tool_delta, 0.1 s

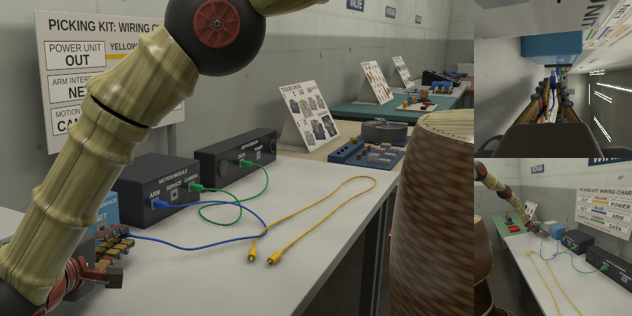R -213 351 762, 23 13 96, 4 -99 13, 13. Base. Camera 405, 0 25 97, 100 -1 0

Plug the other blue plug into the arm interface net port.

R501499500499500500487 B500500500
